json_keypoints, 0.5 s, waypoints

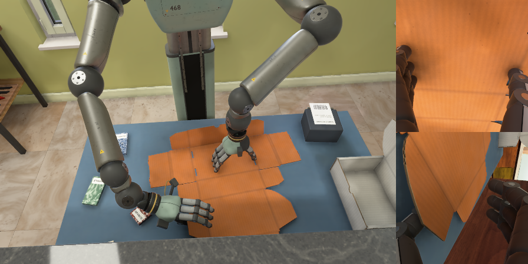R 704 -79 53, 27 83 -49, 17 46 87, 70, tips 0 -45 145, 23 43 146, 0 43 146, -23 43 146. L 487 78 17, 0 -1 -100, -2 100 -1, 126, tips 0 75 145, 23 -74 147, 0 -74 147, -23 -74 147. Base. Camera 1023 -93 858, -64 5 -77, 15 99 -6
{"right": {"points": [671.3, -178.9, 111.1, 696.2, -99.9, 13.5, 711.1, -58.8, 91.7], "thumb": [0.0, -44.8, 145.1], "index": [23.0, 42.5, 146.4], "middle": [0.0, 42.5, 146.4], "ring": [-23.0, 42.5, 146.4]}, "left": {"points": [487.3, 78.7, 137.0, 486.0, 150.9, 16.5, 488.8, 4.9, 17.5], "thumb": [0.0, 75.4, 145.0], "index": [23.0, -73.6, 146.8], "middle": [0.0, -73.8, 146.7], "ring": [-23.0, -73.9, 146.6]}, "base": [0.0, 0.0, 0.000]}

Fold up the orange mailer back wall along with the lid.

{"right": {"points": [658.2, -177.3, 136.2, 684.9, -77.9, 60.0, 692.4, -54.3, 146.3]}, "left": {"points": [484.8, 79.5, 118.0, 484.4, 147.2, -2.2, 484.6, 10.8, -1.7], "thumb": [0.0, 57.4, 151.0], "index": [23.0, -62.3, 150.6], "middle": [0.0, -67.5, 148.9], "ring": [-23.0, -70.3, 148.1]}, "base": [0.0, 0.1, 0.000]}
